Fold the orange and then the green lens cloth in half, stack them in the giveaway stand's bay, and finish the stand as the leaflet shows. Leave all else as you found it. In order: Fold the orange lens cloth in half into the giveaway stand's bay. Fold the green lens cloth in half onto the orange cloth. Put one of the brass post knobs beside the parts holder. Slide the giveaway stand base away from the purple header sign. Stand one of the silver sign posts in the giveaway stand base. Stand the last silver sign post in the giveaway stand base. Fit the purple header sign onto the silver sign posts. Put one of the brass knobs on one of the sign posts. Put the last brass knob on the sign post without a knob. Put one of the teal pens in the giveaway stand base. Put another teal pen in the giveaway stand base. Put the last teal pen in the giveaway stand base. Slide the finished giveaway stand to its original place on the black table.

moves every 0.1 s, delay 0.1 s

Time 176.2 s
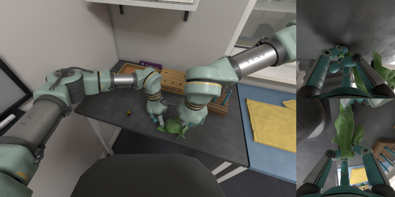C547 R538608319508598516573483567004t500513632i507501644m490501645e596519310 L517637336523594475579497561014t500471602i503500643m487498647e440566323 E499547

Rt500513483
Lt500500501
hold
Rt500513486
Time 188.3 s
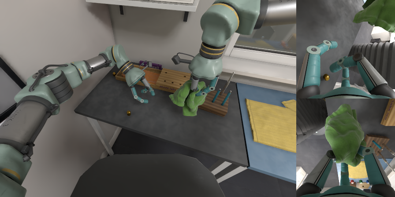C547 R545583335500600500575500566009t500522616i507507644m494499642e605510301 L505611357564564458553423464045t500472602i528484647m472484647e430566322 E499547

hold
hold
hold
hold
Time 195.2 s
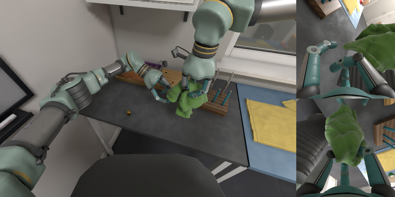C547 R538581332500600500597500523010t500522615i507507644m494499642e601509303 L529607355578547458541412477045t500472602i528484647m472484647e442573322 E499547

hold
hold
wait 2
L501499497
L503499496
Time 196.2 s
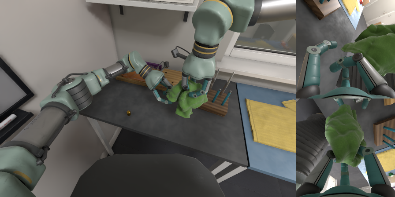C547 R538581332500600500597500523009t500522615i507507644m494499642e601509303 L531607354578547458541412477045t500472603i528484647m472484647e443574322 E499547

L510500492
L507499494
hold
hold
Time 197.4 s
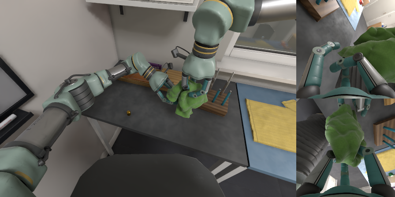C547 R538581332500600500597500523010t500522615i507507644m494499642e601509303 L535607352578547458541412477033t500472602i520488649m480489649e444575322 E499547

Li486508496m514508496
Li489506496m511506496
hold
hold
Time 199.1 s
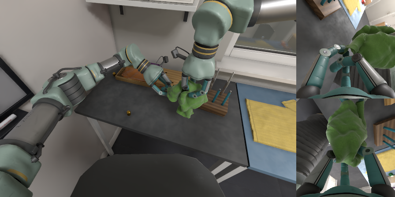C547 R538582332500600500597500523009t500522615i507507644m494499642e601509303 L528600354576552461546415476014t500472603i508497646m492497646e439569322 E499547

R500501498500502500500 L478474505503499506500
R500501498500503500500 L479472502503499507500
R499501499500505500500 L480469499503498508500t500500501
R499501499500507500500 L481466497503498509500
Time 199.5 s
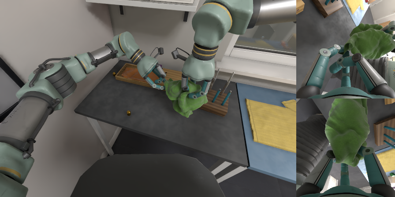C547 R539582332500600500598500521010t500522615i507507644m494499642e601509303 L520592356572559464553419474014t500472601i508497646m492497646e433562323 E499547

R499502499500508500500 L482465495503499510500t500500502
R499502499500509500500 L483464494504499510500
R500502499500509500500 L483464494504499511500
R500502499501509500500 L483464493504499510500
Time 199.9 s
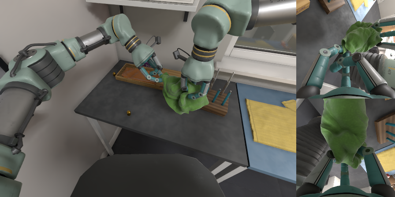C547 R538583332500600499599500512009t500522615i507507644m494499642e601510304 L515581355566568468561426472014t500472603i508497646m492497646e429551322 E499547

R500502499501509500500 L484465493504499510500t500500498
R499502498500508500500 L485467493503499510500
R499501498500507500500 L487473495503499508500
R499500499500505500500 L491480496502499506500
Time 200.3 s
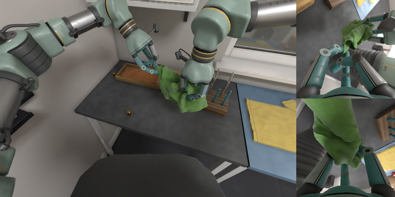C547 R539584332500600500600500503010t500522615i508507644m494499642e601511304 L509571354558576471570435470014t500472601i508497646m492497646e426540321 E499547

L494488497
Lt500500501
R500499499 Lt500500502
hold
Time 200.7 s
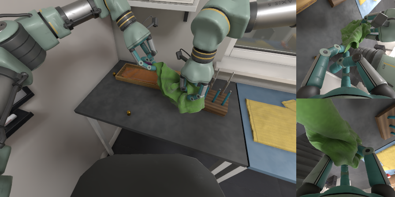C547 R538585332500600500600500499010t500522615i508507644m494499642e601511304 L507567353555579473573438470014t500472601i508497646m492497646e426535320 E499547

hold
hold
Ri508502503m493508505 Lt500500498
Ri512505502m490510503
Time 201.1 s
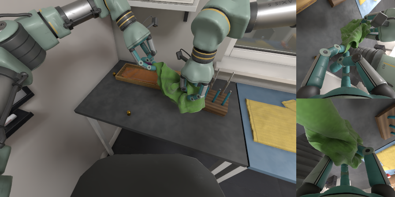C547 R539585332500600500600500499010t500522615i508507644m494499642e601511304 L507567353555579473573438470014t500472603i508497646m492497646e426535320 E499547

Ri514506503m488510504
Rt500501497i514507502m488508502
Ri515508502m486509502 Lt500500501
Ri515508501m486509502
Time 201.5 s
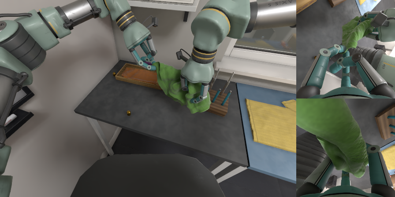C547 R539585332500600500600500499034t500528602i522513647m481510646e601511304 L507567353555579473573438470014t500472601i508497646m492497646e426535320 E499547

Ri515509500m485509501
Ri515509499m485508500 Lt500500501
Ri513508499m485508499
Rm487507499
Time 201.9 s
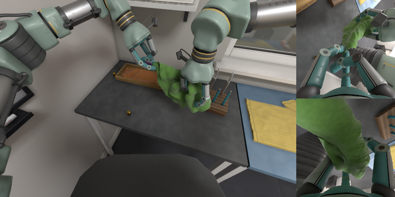C547 R539585332500600500600500499061t500528602i540523647m464521648e601511304 L507567353555579473573438470014t500472602i508497646m492497646e426535320 E499547

Rm491505499 Lt500500499
Lt500500498
hold
hold
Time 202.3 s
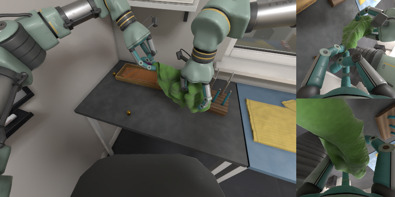C547 R539585332500600500600500499074t500528602i546527647m454527647e601511304 L507567353555579473573438470014t500472601i508497646m492497646e426535320 E499547

Rt500492518 Lt500500501
Rt500480531
Rt500479529 Lt500500502
Rt500481517
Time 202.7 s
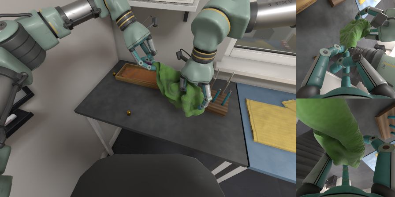C547 R539585332500600500600500499066t500516625i546527647m453527647e601511304 L507567353555579473573438470014t500472602i508497646m492497646e426535320 E499547

Rt500475515
Rt500467518
Rt500467515 Lt500500498
Rt500470508
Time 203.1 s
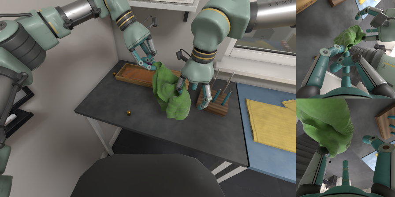C547 R539585332500600500600500499067t500483648i546527647m453527647e601511304 L507567353555579473573438470014t500472603i508497646m492497646e426535320 E499547

Rt500474502
Rt500475499
Rt500475497 Lt500500501
Rt500475495
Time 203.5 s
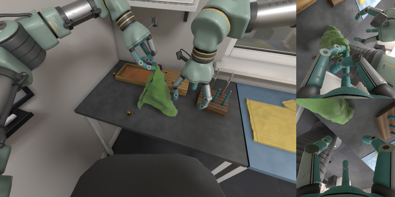C547 R539585332500600500600500499089t500449652i546527647m453527647e601511304 L507567353555579473573438470014t500472601i508497646m492497646e426535320 E499547

Rt500480495
Lt500500501
hold
hold
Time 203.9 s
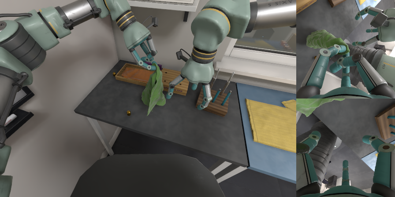C547 R539585332500600500600500499105t500426647i546527647m453527647e601511304 L507567353555579473573438470014t500472602i508497646m492497646e426535320 E499547

Lt500500499
Lt500500498
hold
Rt500501500
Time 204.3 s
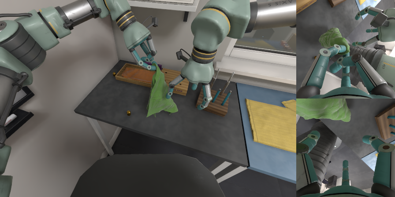C547 R539585332500600500600500499105t500426646i546527647m453527647e601511304 L507567353555579473573438470014t500472601i508497646m492497646e426535320 E499547

Lt500500501
hold
Lt500500502
hold
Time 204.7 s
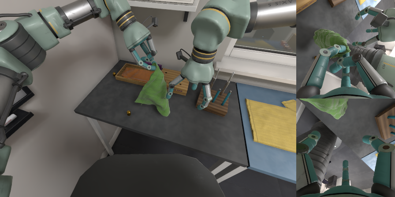C547 R539585332500600500600500499105t500427647i546527647m453527647e601511304 L507567353555579473573438470014t500472602i508497646m492497646e426535320 E499547

hold
hold
Lt500500498
hold
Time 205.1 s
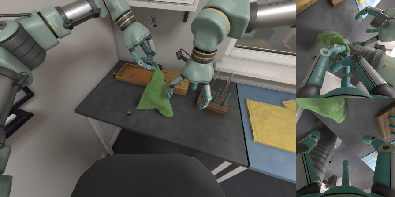C547 R539585332500600500600500499105t500427647i546527647m453527647e601511304 L507567353555579473573438470014t500472603i508497646m492497646e426535320 E499547

hold
hold
Lt500500501
hold
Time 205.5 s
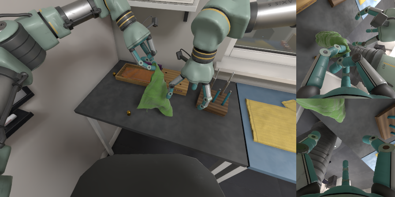C547 R539585332500600500600500499105t500427647i546527647m453527647e601511304 L507567353555579473573438470014t500472601i508497646m492497646e426535320 E499547

hold
Lt500500501
hold
hold
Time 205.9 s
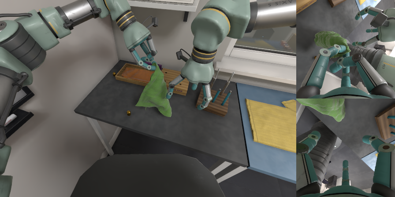C547 R539585332500600500600500499105t500427647i546527647m453527647e601511304 L507567353555579473573438470014t500472602i508497646m492497646e426535320 E499547

Lt500500499
Lt500500498
hold
hold
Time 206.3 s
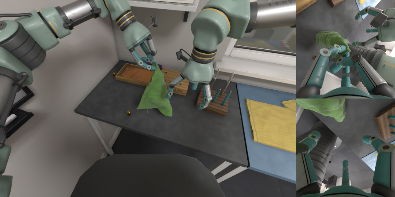C547 R539585332500600500600500499105t500427647i546527647m453527647e601511304 L507567353555579473573438470014t500472601i508497646m492497646e426535320 E499547

Lt500500501
hold
Lt500500502
hold
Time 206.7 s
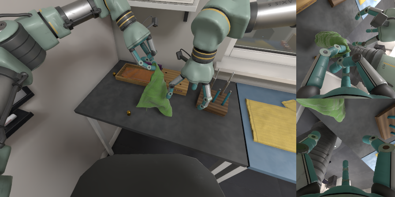C547 R539585332500600500600500499105t500427647i546527647m453527647e601511304 L507567353555579473573438470014t500472602i508497646m492497646e426535320 E499547

hold
hold
Lt500500499
Lt500500498
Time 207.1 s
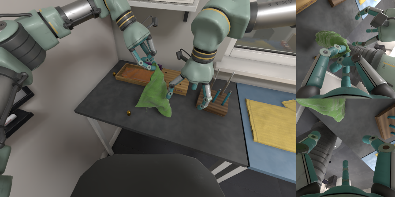C547 R539585332500600500600500499105t500427647i546527647m453527647e601511304 L507567353555579473573438470014t500472603i508497646m492497646e426535320 E499547

hold
hold
Lt500500501
hold
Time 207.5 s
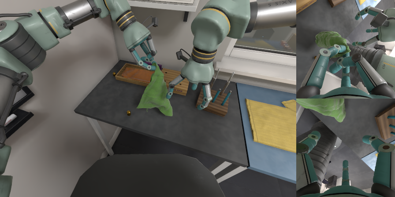C547 R539585332500600500600500499105t500427647i546527647m453527647e601511304 L507567353555579473573438470014t500472601i508497646m492497646e426535320 E499547

Rt500507501i493496500m506497500
Rt500531502i483490500m517491500 Lt500500501
Rt500532503m516491500
Rt500532500m512493500
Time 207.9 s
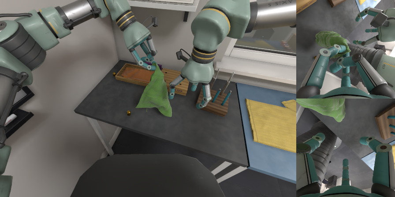C547 R539585332500600500600500499078t500445649i537521647m462522647e601511304 L507567353555579473573438470014t500472602i508497646m492497646e426535320 E499547

Rt500536490 Lt500500499
Rt500536485 Lt500500498
Rt500533482
Rt500525484
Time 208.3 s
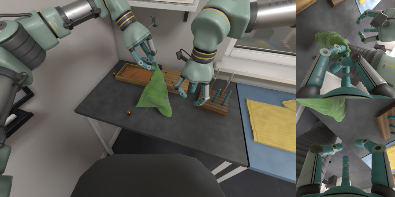C547 R539585332500600500600500499037t500489638i530517647m470517647e601511304 L507567353555579473573438470014t500472601i508497646m492497646e426535320 E499547

Rt500520486 Lt500500501
Rt500518487
Rt500516487 Lt500500502
Rt500515481 Lt500500501
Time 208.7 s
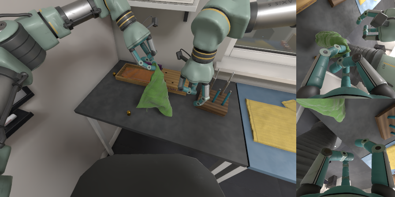C547 R539585332500600500600500499040t500516621i530517647m470517647e601511304 L507567353555579473573438470014t500471602i508497646m492497646e426535320 E499547

Rt500510484
Rt500505490
Rt500501494 Lt500500499
Rt500500496 L500498499500498501500t500500498
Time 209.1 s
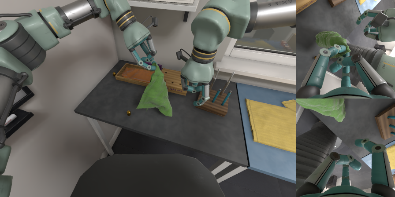C547 R539585332500600500600500499048t500528604i530517647m470517647e601511304 L507567353555579473573438470014t500472603i508497646m492497646e426535320 E499547

R500500499501501501500t500500497 L500497500500496501500
R502501500501502503500 L501496501501491502500
R504502500502504506500 L502495502501484504500t500500501
R505503501503504508500 L503493503501478505500
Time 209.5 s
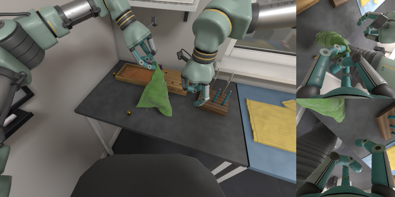C547 R539585333498600501600502498048t500528600i530517647m470517647e602512304 L508567354556580476575440474014t500471601i508497646m492497646e425534320 E499547

R506504500504505509500t500500501 L503492504501474506500t500500502
R506504501504505510500 L504491505502473507500
R507504502504506510500 L504491505502472507500
R507504502504505510500t500500502e522514488 L504491505501472507500
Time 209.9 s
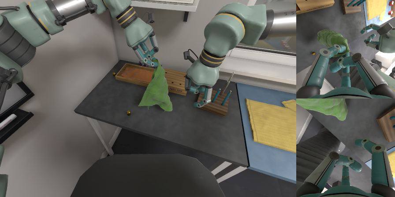C547 R540587333488599505599512493048t500528601i530517647m470517647e609516301 L509565356554584493584446496014t500471603i508497646m492497646e422531318 E499547

R507505502504505510500 L504492505500471507500t500500499
R506505501504505510500 L504492505499471507500t500500498
R506505501504506510500 L504491505498472507500
R506505502504506511500 L504491506498472507500
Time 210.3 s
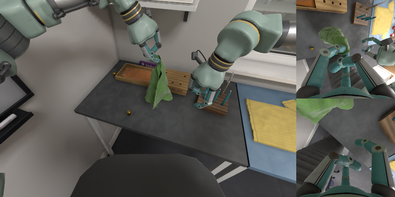C547 R543588335477597510596524487048t500528602i530517647m470517647e617521297 L510562359547588509585453523014t500471601i508497646m492497646e423525317 E499547

R506505502503505511500 L504491506498472507500
R506505502503505511500 L504492505498471506500t500500501
R506504502503505510500 L503494504498471505500t500500502
R506505502503505510500 L502495502498471503500
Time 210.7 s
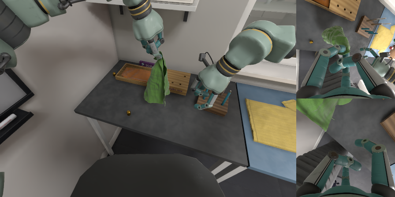C547 R544590336466593515592536483048t500528602i530517647m470517647e624527292 L511560362535592520576460551014t500471601i508497646m492497646e429518316 E499547

R505505502503505511500 L501496501499472502500
R506505502502505511500 L500497499500472501500
R506505501502505511500 L500498498500472500500t500500499
R506505501502504511500 L500498498500471500500t500500498
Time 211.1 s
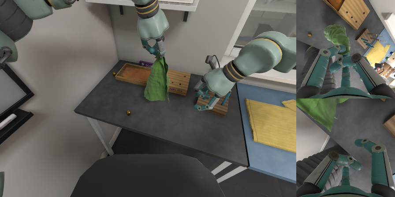C547 R546592337456588520585548479048t500528602i530517647m470517647e630533287 L512559363525593528557462573014t500471603i508497646m492497646e433514315 E499547

R505505501502504511500 L500499498500471500500
R506505502502504511500 L499499499500471500500
R506505502502505511500 L500499498500472500500
R506504502502505511500 L500498498500472500500t500500501
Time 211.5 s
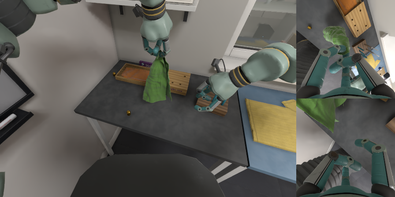C547 R548594338446581524578558476048t500528603i530517647m470517647e634539282 L512559363514593535531463588014t500471601i508497646m492497646e438511314 E499547

R505504502502504511500 L500499498500472500500t500500502
R505505501502504511500 L500498498500472500500
R505505502501504511500 L500499499501473500500
R505504501501504510500 L500499499500476500500
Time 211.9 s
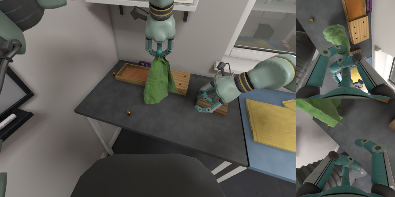C547 R550596339438573528568568474048t500528602i530517647m470517647e638545276 L512559363503593537502463593014t500471603i508497646m492497646e444508313 E499547

R504503501501503508500 L499499499500481500500t500500499
R502501501501502505500 L499498499500487500500t500501498
hold
Lt500500499
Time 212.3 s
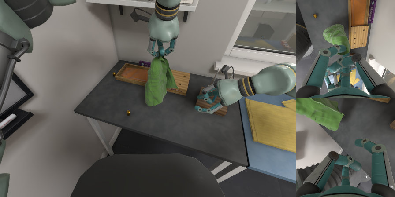C547 R551597340433567531561574472048t500528603i530517647m470517647e640548273 L511559363495593537482463591014t500472601i508497646m492497646e449506313 E499547

R499499499
Lt500500501
hold
Lt500500501
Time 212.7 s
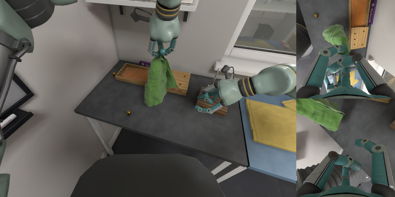C547 R551597340433567531561574472048t500528602i530517647m470517647e640548272 L511559363494593537481463591014t500472601i508497646m492497646e450506313 E499547

hold
hold
Lt500500499
hold
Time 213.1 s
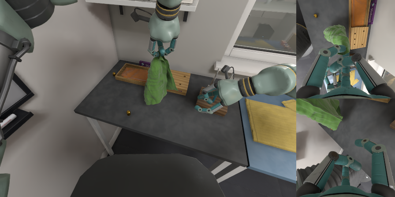C547 R551597340433567531561574472048t500528603i530517647m470517647e640548272 L511559363494593537481463591014t500472602i508497646m492497646e450506313 E499547

hold
hold
hold
Lt500500501
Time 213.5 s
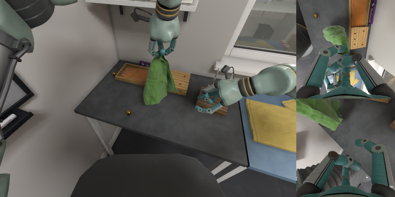C547 R551597340433567531561574472048t500528602i530517647m470517647e640548272 L511559363494593537481463591014t500472601i508497646m492497646e450506313 E499547

hold
Lt500500501
hold
hold
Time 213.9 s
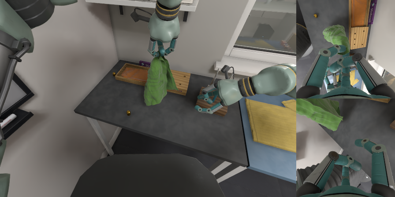C547 R551597340433567531561574472048t500528602i530517647m470517647e640548272 L511559363494593537481463591014t500472602i508497646m492497646e450506313 E499547

Lt500500499
Lt500500498
Lt500500499
R498499500
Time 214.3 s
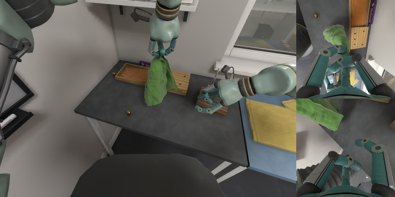C547 R551597340433567531561574472048t500528603i530517647m470517647e640548272 L511559363494593537481463591014t500472601i508497646m492497646e450506313 E499547

R497500504501499501500
R495501510501498502500 Lt500500501
R493503519502497504500
R491504526502496505500 Lt500500501
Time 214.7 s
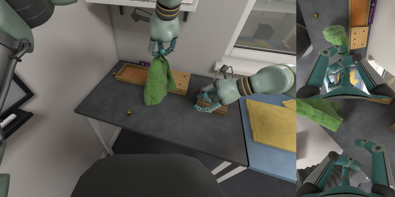C547 R550598342431566530560575473048t500528602i530517647m470517647e639549274 L511559363494593537481463591014t500472601i508497646m492497646e450506313 E499547

R489506531502495506500
R488506533503495506500
R487505532503495505500 Lt500500499
R486504527502496504500e484510526
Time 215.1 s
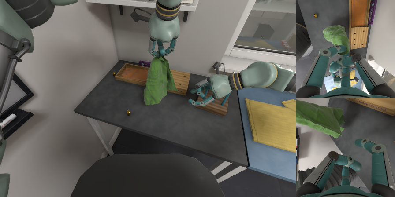C547 R547600352426561528557579478048t500528603i530517647m470517647e636552281 L511559363494593537481463591014t500472602i508497646m492497646e450506313 E499547

R485502521502497503500e485506523
R483501515501498502500
R482500510
R481499506 Lt500500501
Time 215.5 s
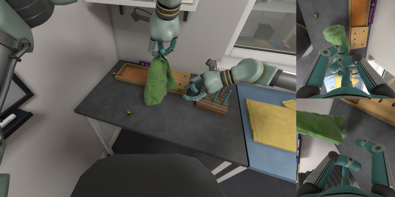C547 R542600359423558527555582481048t500528602i530517647m470517647e630553287 L511558362495593537482463591014t500472601i508497646m492497646e449505313 E499547

R481498505
R481498505 Lt500500501
R482498505
R483499504
